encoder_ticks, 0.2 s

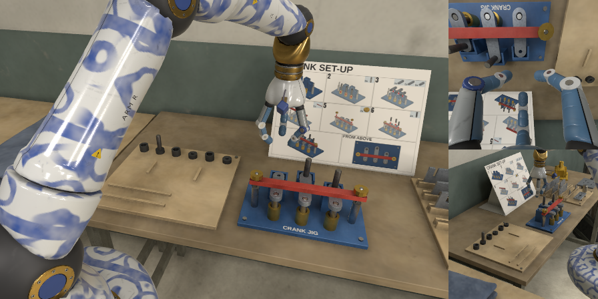R joints 24 36 -5 74 3 70 -89, 543 -248 162, 0 0 -100, 51 86 0, 42, tips 0 -29 147, 25 15 147, -25 14 146. Torso joints 512. Base. Camera -106 -269 537, 81 20 -54, 24 -97 0
2319,2461,1987,2888,2083,2847,1038,42,0,-29,147,25,15,147,-25,14,146,512,0,0,2048

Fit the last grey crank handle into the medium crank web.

2252,2439,1998,2922,2077,2836,1114,42,0,-29,146,25,15,146,-25,14,146,512,0,0,2048
